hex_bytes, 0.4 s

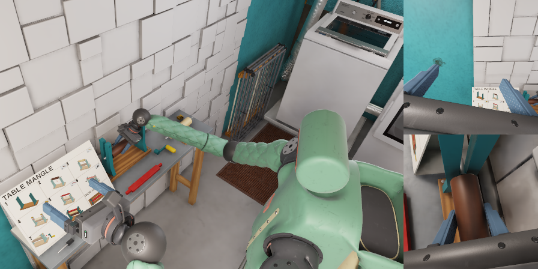R -282 1183 1150, -51 83 -25, -78 -31 55, 47. L -218 610 434, -83 7 55, 55 25 80, 110. Base. Camera 2090, 8 67 74, 99 -11 0

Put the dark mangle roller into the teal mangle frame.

7A07BE8B5800800800A93800800800800800800000800800800
